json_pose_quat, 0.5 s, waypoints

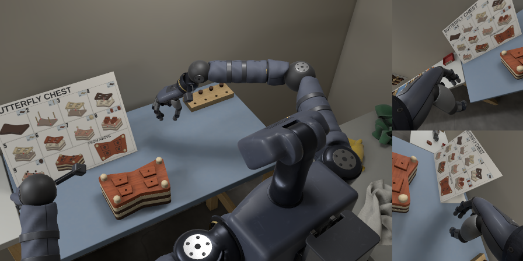R 630 -51 146, 0 1 -100, 70 71 0, 31, tips 15 24 124, 24 70 125, 6 71 125, -10 40 66, -22 39 60. L 420 450 252, 0 0 -100, -100 -10 0, 50, tips 15 -14 124, 23 -79 126, 6 -80 125, -10 -41 66, -21 -39 59. Base. Camera -297 500 1147, 57 -42 -71, -58 -81 1
{"right": {"position": [0.630, -0.051, 0.146], "rotation": [0.003, -0.378, -0.926, -0.003], "gripper": 0.031, "thumb": [0.015, 0.024, 0.124], "index": [0.024, 0.070, 0.125], "middle": [0.006, 0.071, 0.125], "ring": [-0.010, 0.040, 0.066], "little": [-0.022, 0.039, 0.060]}, "left": {"position": [0.420, 0.450, 0.252], "rotation": [0.001, 0.741, -0.671, -0.001], "gripper": 0.050, "thumb": [0.015, -0.014, 0.124], "index": [0.023, -0.079, 0.126], "middle": [0.006, -0.080, 0.125], "ring": [-0.010, -0.041, 0.066], "little": [-0.021, -0.039, 0.059]}, "base": [0.000, 0.000, 0.000]}

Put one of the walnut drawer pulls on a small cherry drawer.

{"right": {"position": [0.750, -0.205, 0.139], "rotation": [0.002, -0.603, -0.798, -0.002], "index": [0.023, 0.071, 0.125], "middle": [0.006, 0.070, 0.125], "little": [-0.021, 0.039, 0.060]}, "left": {"rotation": [0.000, 0.741, -0.672, 0.000], "thumb": [0.015, -0.015, 0.124], "little": [-0.021, -0.040, 0.059]}}
